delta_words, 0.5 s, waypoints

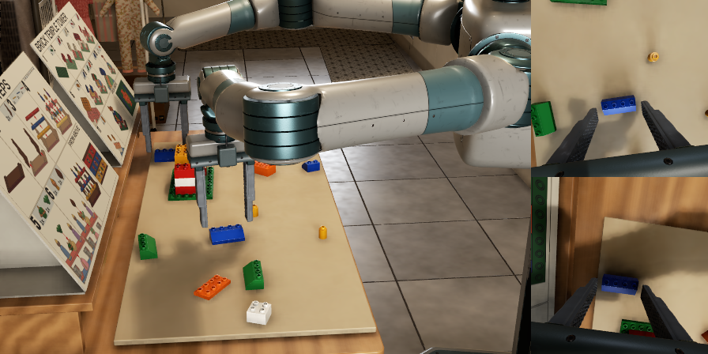R -248 664 1678, 0 100 0, 100 0 5, 75. L -86 651 1273, 0 100 1, 97 0 24, 75. Base. Camera 711, -1 41 91, 100 2 0

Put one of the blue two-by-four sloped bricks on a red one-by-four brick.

R down 18 L right 0 B500500500
